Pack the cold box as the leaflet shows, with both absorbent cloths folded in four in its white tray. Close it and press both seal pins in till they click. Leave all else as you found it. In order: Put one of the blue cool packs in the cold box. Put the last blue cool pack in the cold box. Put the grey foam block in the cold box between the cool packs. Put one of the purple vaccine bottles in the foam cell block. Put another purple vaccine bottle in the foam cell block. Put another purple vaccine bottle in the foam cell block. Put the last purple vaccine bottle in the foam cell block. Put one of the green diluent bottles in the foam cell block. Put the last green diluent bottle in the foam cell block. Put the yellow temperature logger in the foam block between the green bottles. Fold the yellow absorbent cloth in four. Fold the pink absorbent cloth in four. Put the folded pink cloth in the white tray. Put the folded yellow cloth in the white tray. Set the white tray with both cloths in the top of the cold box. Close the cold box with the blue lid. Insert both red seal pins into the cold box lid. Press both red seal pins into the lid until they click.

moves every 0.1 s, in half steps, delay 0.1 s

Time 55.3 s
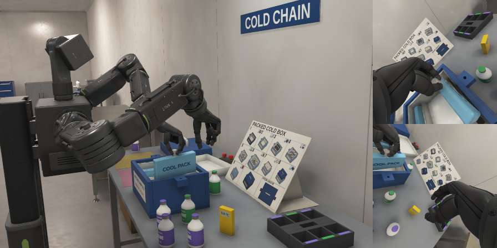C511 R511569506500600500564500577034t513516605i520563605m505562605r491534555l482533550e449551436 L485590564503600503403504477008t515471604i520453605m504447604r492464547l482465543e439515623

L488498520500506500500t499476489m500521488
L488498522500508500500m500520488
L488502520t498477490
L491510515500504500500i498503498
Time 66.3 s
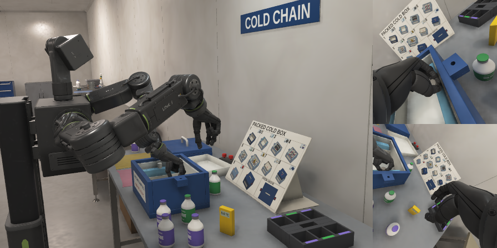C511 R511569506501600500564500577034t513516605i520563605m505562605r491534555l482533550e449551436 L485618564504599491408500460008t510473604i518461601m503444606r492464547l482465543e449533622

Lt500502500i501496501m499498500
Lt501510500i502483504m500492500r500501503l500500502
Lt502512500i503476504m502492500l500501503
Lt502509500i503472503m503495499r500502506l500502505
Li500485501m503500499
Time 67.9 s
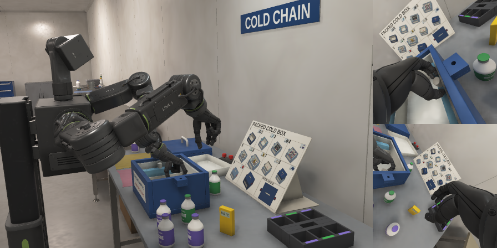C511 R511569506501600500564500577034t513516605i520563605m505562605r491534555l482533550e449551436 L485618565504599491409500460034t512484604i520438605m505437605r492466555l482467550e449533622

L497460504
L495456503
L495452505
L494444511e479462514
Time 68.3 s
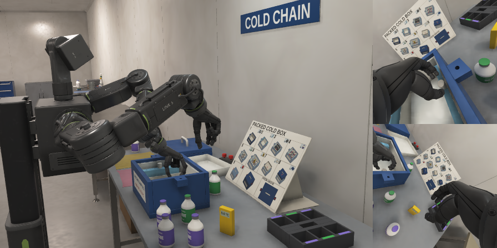C511 R511569506501600500564500577034t513516605i520563605m505562605r491534555l482533550e449551436 L485611565504599490409500460034t512484604i520438605m505437605r492466555l482467550e447529624

L492434519
L489426524
L485424534
L483432548502500500500
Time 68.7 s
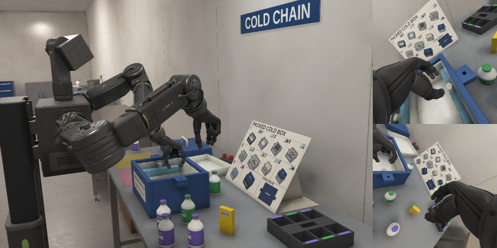C511 R511569506500600500564500577034t513516605i520563605m505562605r491534555l482533550e449551436 L484602567504599490409500459034t512484604i520438605m505437605r492466555l482467550e443523627

L478446565e447456555
L474462587504502501500e434450559
L469474602e426460569
L467482610504502503500e422476581
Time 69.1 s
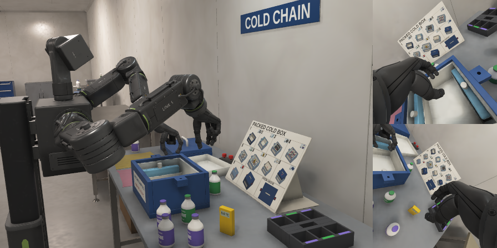C511 R511569506500600500564500577034t513516605i520563605m505562605r491534555l482533550e449551436 L481593577504600491408500460034t512484604i520438605m505437605r492466555l482467550e435516636

L464486613504502503500e420496591
L466486614504502503500e417516596
L466486614504502503500
L466486614506502503500
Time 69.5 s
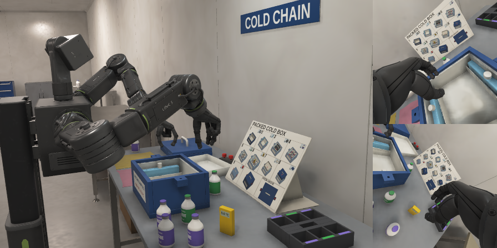C511 R511569506501600500564500577034t513516605i520563605m505562605r491534555l482533550e449551436 L476590595503600493408500461034t512484604i520438605m505437605r492466555l482467550e421514651

L464488613
L464486613506502501500
L464488613e390540565
L466486614504504503500e389552560
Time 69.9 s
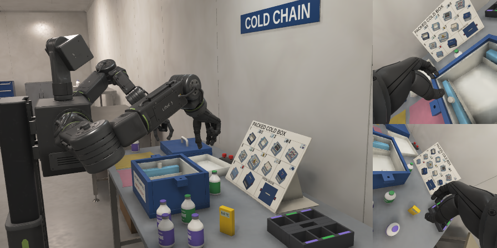C511 R511569506501600500564500577034t513516605i520563605m505562605r491534555l482533550e449551436 L470588614502600495407500462034t512484604i520438605m505437605r492466555l482467550e404520666

L466486614504504503500e390568555
L466486614e396580545
L466486614506502501500e400582536
L466486614
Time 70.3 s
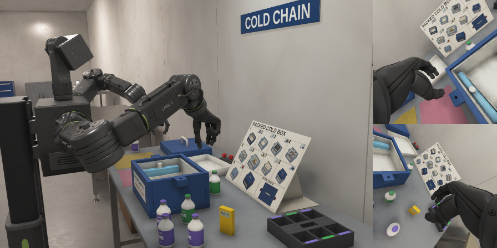C511 R511569506501600500564500577034t513516605i520563605m505562605r491534555l482533550e449551436 L465585633501600496407500464034t512484604i520438605m505437605r492466555l482467550e385530675

L468488606506502503500
L473490589
L480492565
L487494538
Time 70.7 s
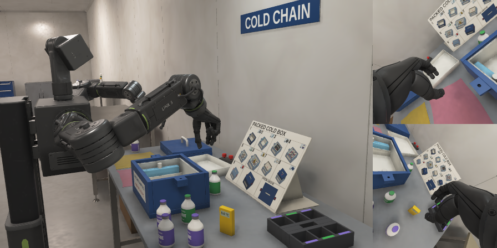C511 R510569506501600500564500577034t513516605i520563605m505562605r491534555l482533550e449551436 L460584651500600498406500466034t512484604i520438605m505437605r492466555l482467550e370542679

L493496517
hold
hold
hold
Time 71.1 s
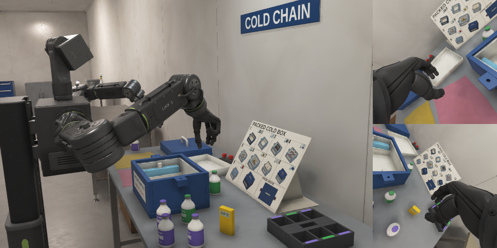C511 R511569506501600500564500577034t513516605i520563605m505562605r491534555l482533550e449551436 L459583656500600499406499466034t512484604i520438605m505437605r492466555l482467550e367545679

hold
hold
L500498498
hold
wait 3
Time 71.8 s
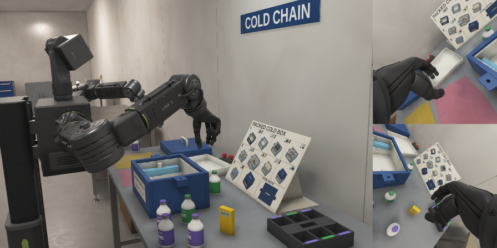C511 R511569506501600500564500577034t513516605i520563605m505562605r491534555l482533550e449551436 L459583656500600499406499465034t512484604i520438605m505437605r492466555l482467550e368545679

B501498500
B506492500
B513481500
L503500494502500500500 B520470501
B526461501
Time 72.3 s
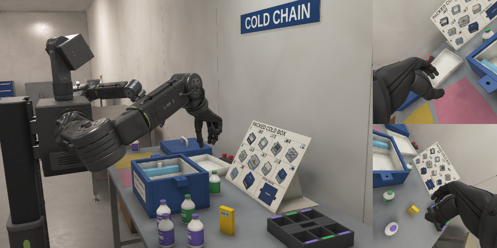C511 R513568505501600499564500577034t513516605i520563605m505562605r491534555l482533550e453551434 L461583654500600499406500465034t512484604i520438605m505437605r492466555l482467550e372545676

B531454501
B534449501
B535448501
B535449501
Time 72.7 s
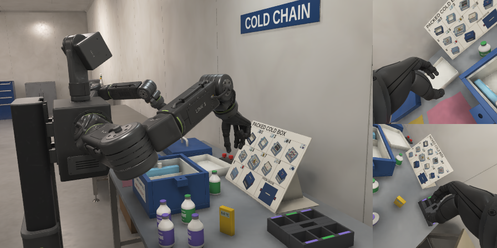C511 R533569491500600500564500577034t513516605i520563605m505562605r491534555l482533550e472551421 L481583640500600500406500465034t512484604i520438605m505437605r492466555l482467550e390545663

B532452501
B528458501
B522467501
B516477501
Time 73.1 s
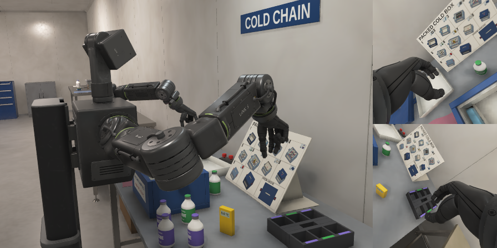C511 R554570476500600500563500577034t513516605i520563605m505562605r491534555l482533550e492551406 L501583625499600500406499465034t512484604i520438605m505437605r492466555l482467550e409545648

L493500507 B508488500
L493500507
hold
R496498501
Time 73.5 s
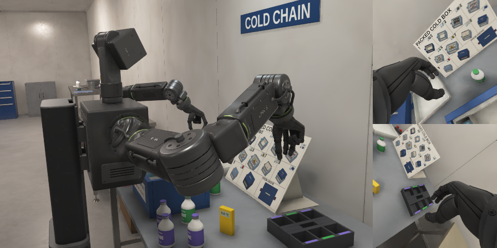C511 R560569472500600500563500577034t513516605i520563605m505562605r491534555l482533550e499551402 L507583621499600500406500465034t512484604i520438605m505437605r492466555l482467550e415545644

hold
hold
hold
hold
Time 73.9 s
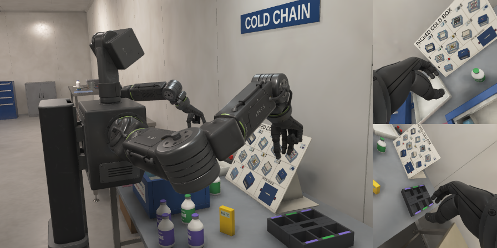C511 R559569472500600500563500577034t513516605i520563605m505562605r491534555l482533550e498551402 L507583622500600500406500465034t512484604i520438605m505437605r492466555l482467550e415545644

hold
hold
hold
R500502500m501501500
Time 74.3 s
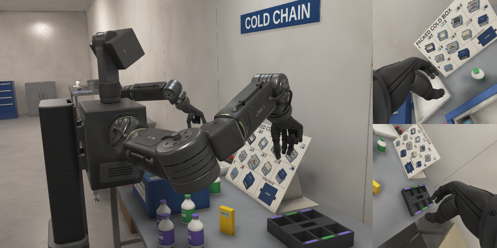C511 R559569473501600500563500577034t513516605i520563605m505562605r491534555l482533550e498551402 L506583622500600500406500465034t512484604i520438605m505437605r492466555l482467550e415545644

R505512507500492500500t500494500i500506500m501507500
R511526516500484500500t500488500i500511500m500512500
R523548527500474500500t500484500i500516500m500516500
R532564537500464500500t500485500i500514500m500514500
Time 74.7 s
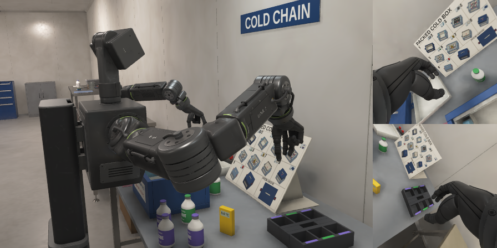C511 R560571474500600500560500580044t513511605i520568605m506568605r491534555l482533550e499551402 L506583621500600500406500465034t512484604i520438605m505437605r492466555l482467550e415545644

R539576542500458500500i500509500
R540580546500456498500
R540582546502456498500
R540582546502456498500
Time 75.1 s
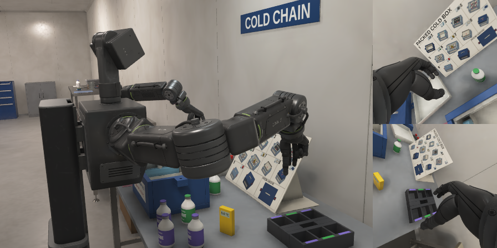C511 R566583480500600499541501591072t513497605i520582605m505582605r491534555l482533550e506546407 L507583622500600500406500465034t512484604i520438605m505437605r492466555l482467550e415545644

R540582546502456498500
R540582548500456498500
R540582548500454498500
R540582548500454498500
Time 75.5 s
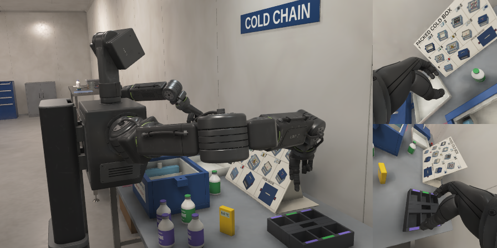C511 R573597488500600500517500599073t513496605i520582605m506582605r491534555l482533550e516544416 L506583622500600500406500465034t512484604i520438605m505437605r492466555l482467550e415545644

R542582547500454498500
R542582547500456498500
R540582548500456500500
R538580548500456500500
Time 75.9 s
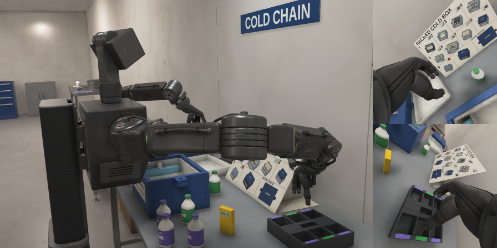C511 R581610496500600499491500600073t513496605i520582605m506582605r491534555l482533550e528549430 L507583622500600500406500465034t512484604i520438605m505437605r492466555l482467550e415545644

R531568540502462498500e547548596
R524554533502470498500
R513532519
R504514509500492498500
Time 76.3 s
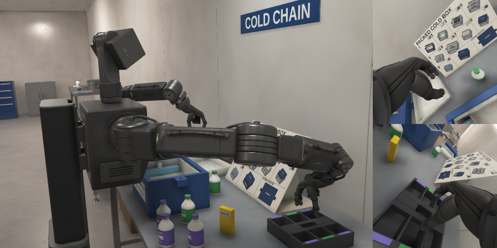C511 R587623503499600500467500594073t513496605i520582605m506582605r491534555l482533550e537558447 L507583622500600500406500465034t512484604i520438605m505437605r492466555l482467550e415545644

hold
hold
hold
hold
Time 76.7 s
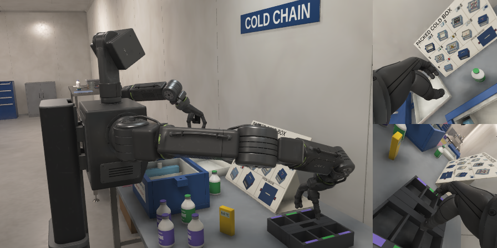C511 R587625504500600500465500594073t513496605i520582605m506582605r491534555l482533550e537559448 L506583622500600500406500465034t512484604i520438605m505437605r492466555l482467550e415545644

hold
R498504498
R499512496
R499522496
R499530496
R498536498
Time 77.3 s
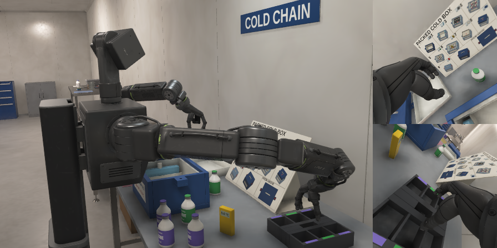C511 R588626504500600500465500594073t513496605i520582605m506582605r491534555l482533550e537560448 L506583622500600500406500465034t512484604i520438605m505437605r492466555l482467550e415545644

R498536498
R498536498498500500500
R498532498
R498532498
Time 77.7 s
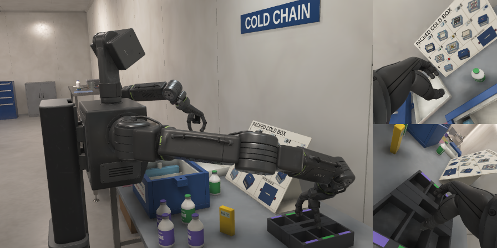C511 R588632504500600500465500594073t513496605i520582605m506582605r491534555l482533550e537563450 L506583622500600500406500465034t512484604i520438605m505437605r492466555l482467550e415545644

R498530498
R498526500
R498518500
R498510500
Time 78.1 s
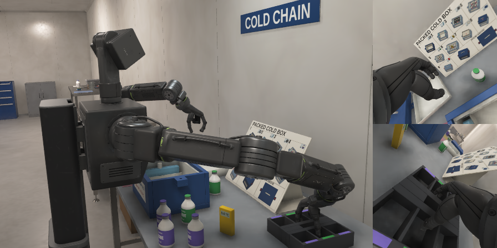C511 R588638503500600499465500594073t513496605i520582605m506582605r491534555l482533550e537567452 L506583622500600500406500465034t512484604i520438605m505437605r492466555l482467550e415545644

hold
hold
hold
Rt500501500i500497500m500497500
Rt500504500i500495500m500495500
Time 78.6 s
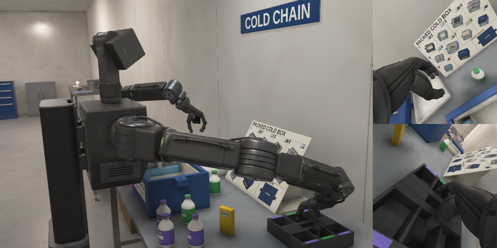C511 R588639503500600499465501594073t513496605i520582605m506582605r491534555l482533550e537568452 L506583622500600500406500465034t512484604i520438605m505437605r492466555l482467550e415545644

Ri500495500m500495500
Ri500495500m500495500
Rt500503499i500495500m500495500
Ri500495500m500495500
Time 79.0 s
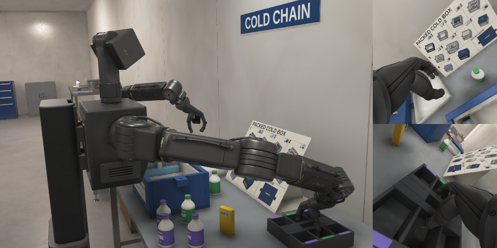C511 R588639503500600499465501594063t513500605i520576605m505576605r491534555l482533550e537568452 L506583622500600500406500465034t512484604i520438605m505437605r492466555l482467550e415545644

Rt500503500i500495500m500495500
Rt500506500i500495500m500495500
Rt500506500i500495500m500495500
Ri500495500m500495500
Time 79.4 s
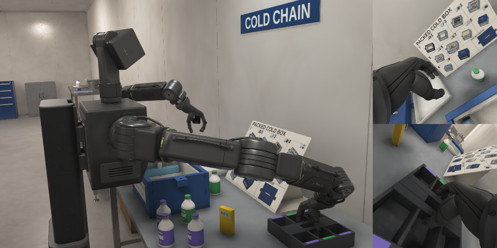C511 R588639503500600499465501594052t513505605i520570605m505570605r491534555l482533550e537568452 L506583622500600500406500465034t512484604i520438605m505437605r492466555l482467550e415545644

Rt500501500i500499500m500499500
Rt500513500i500494500m500495499r500500499l500500499
Rt501527496i499489498m500489497r500500497l500500498
Rt502535492i499484497m499485496
Rm499485496l501500498
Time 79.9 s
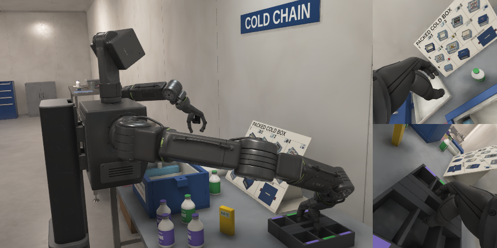C511 R588639503500600499465501594048t513508605i520568605m506568605r491534554l482533549e537568452 L506583622500600500406500465034t512484604i520438605m505437605r492466555l482467550e415545644

Rt503534491i499481496m499482495r500500498l501500498
Rt503532492r500500498
Rr500500498l500500498
hold
Rt503532492i498484497r500500498l500500498
hold
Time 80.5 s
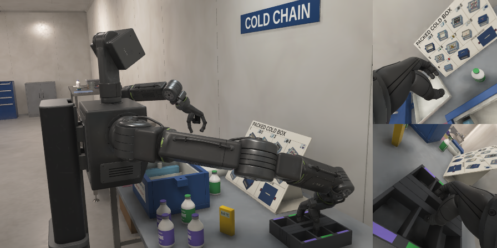C511 R588639503500600499465501594041t513511604i520565605m505565605r492533551l482533546e537568452 L506583622500600500406500465034t512484604i520438605m505437605r492466555l482467550e415545644

R496496499t502528493i498487498m500488497r500501498l500501498
R496490499t502525494i499488498m500489497r500501498
R498484498t502523495i499489498
R498476498t501521496m500490498r500501499l500501499
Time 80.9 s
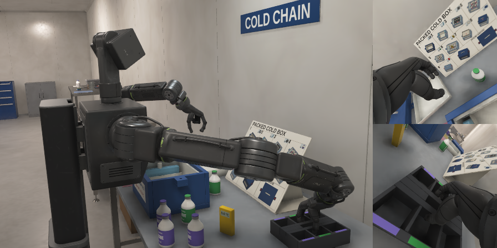C511 R588639503500600499465501594038t513513604i519564605m505564604r492534549l482534544e537567452 L506583622500600500406500465034t512484604i520438605m505437605r492466555l482467550e415545644

R496466499t501519496i499490498m500491498
R492458500500502500500r500501499
R486448499500508500500t501518496r500501499
R478438500502514500500t501517497
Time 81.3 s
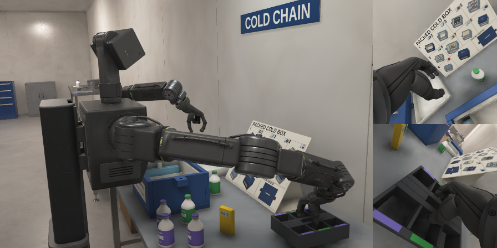C511 R588634503500600499465501594036t513514604i519563605m506563605r492535547l482535543e537565450 L507583622500600500406500465034t512484604i520438605m505437605r492466555l482467550e415545644

R471428501502518500500
R467422502502522500500
R465422502500524500500t501521495i499487498m499488497
R464424505502524500500
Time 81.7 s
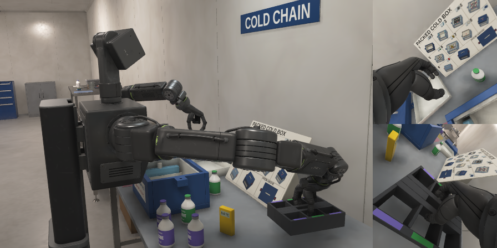C511 R584623504500600500474500597035t513515604i519563605m506563605r492536547l482535543e535558441 L506583622500600500406500465034t512484604i520438605m505437605r492466555l482467550e415545644

R461436511502528502500e479456461
R458450519502534502500
R455466522500538502500
R452474528500542500500
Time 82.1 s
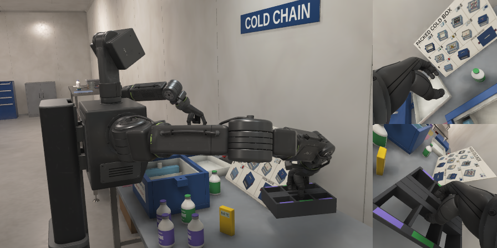C511 R578612505500600500490500600033t513515604i519561605m505561605r492536547l482535543e530550433 L506583622500600500406500465034t512484604i520438605m505437605r492466555l482467550e415545644

R451478532500544500500
R451480532502544500500
R451480532502544500500e487466492
R451480532502544502500e491470496
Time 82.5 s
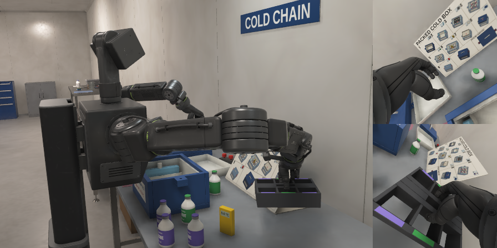C511 R570609510501600499515501599032t513515604i519560605m505560605r492536547l482535543e527544429 L506583622500600500406500465034t512484604i520438605m505437605r492466555l482467550e415545644

R449478533502544502500e494472501
R449478533502544502500
R449480533500544500500
R451480533500544500500
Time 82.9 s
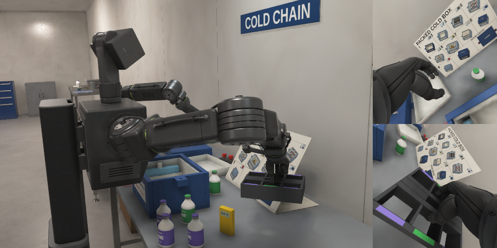C511 R562605516500600500539501592031t513516604i519560605m505560605r492536547l482535543e526539429 L506583622500600500406500465034t512484604i520438605m505437605r492466555l482467550e415545644

R451480533500544500500
R453480534502544500500
R453480532502544500500
R451480532502546500500
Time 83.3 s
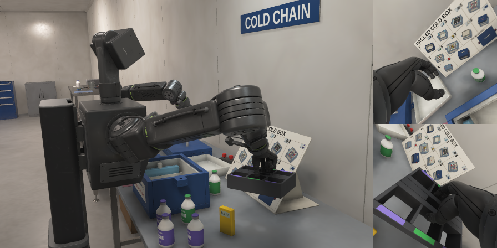C511 R554602521500600499561501579031t513516604i519560605m505560605r492536547l482535543e527534433 L506583622500600500406500465034t512484604i520438605m505437605r492466555l482467550e415545644

R451480532500546500500e517470552
R451480532500546500500
R453480532500544498500
R453480532500544498500
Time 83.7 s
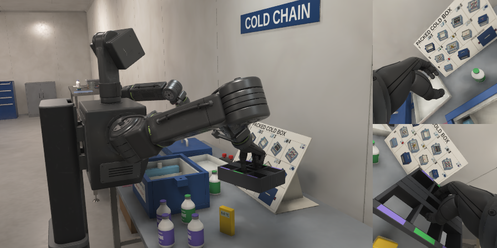C511 R547599527499600500580501561031t513516604i519560605m505560605r492536547l482535543e529530440 L506583622500600500406500465034t512484604i520438605m505437605r492466555l482467550e415545644

R456482528500540500500
R463486522500534500500
R475490516500522500500
R484494507500512500500
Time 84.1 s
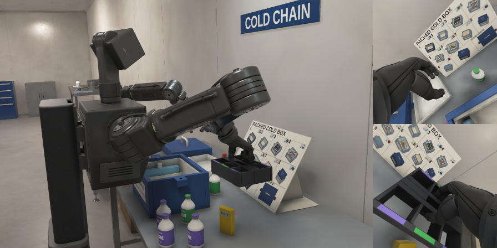C511 R540596532500600500592500540031t513516604i519560605m505560605r492536547l482535543e531526452 L506583622500600500406500465034t512484604i520438605m505437605r492466555l482467550e415545644

hold
hold
hold
hold
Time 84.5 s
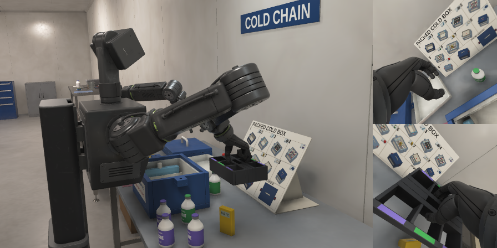C511 R538596533500600500594500535031t513516604i519560605m505560605r492536547l482535543e532525455 L506583622500600500406500465034t512484604i520438605m505437605r492466555l482467550e415545644

hold
R501500496
Rt500519496m500492498
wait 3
R493500507t501516496i500492498e497488516
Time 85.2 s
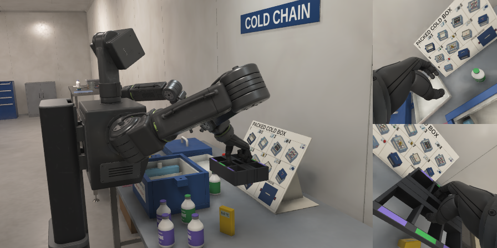C511 R538596533500600500594500535030t511517604i519560605m505560605r492536547l482535543e532525455 L506583622500600500406500465034t512484604i520438605m505437605r492466555l482467550e415545644

R486500518t501514497i500493498m500493498e496480532
R478500532t501512498i500494499m500494499e494470554
R469500545t501511498e496474566
R466502553i499495499m500495498e498480573
